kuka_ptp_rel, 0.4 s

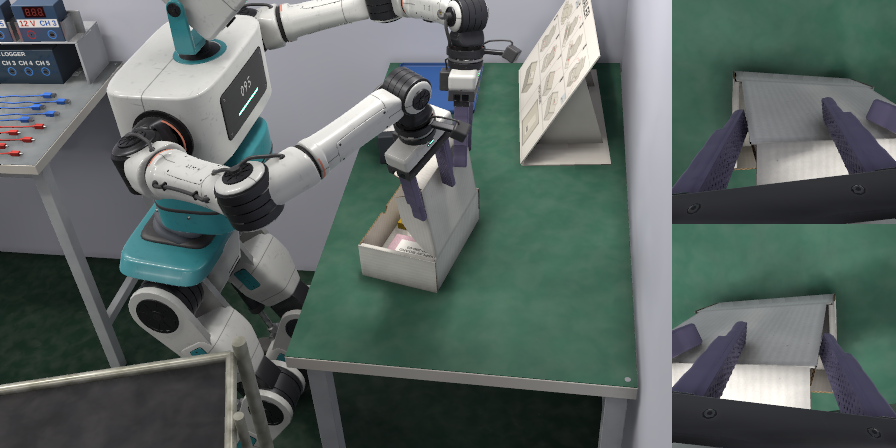R joints 103 32 -88 85 -75 86 -100, 522 -97 192, 7 24 -97, -42 -87 -25, 78. L joints 99 18 -83 66 -76 92 -125, 548 46 193, -2 -24 -97, 8 -97 24, 79. Torso joints 302. Base. Camera 814 -1303 1118, -29 73 -61, 95 28 -12

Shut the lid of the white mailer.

R: PTP_REL {A1 0.54, A2 5.16, A3 -1.66, A4 17.67, A5 -8.39, A6 -6.47, A7 10.95}
R: GRIP(76.5)
L: PTP_REL {A1 -0.25, A2 9.92, A3 -2.02, A4 21.94, A5 -4.61, A6 -9.30, A7 9.86}
L: GRIP(77.9)
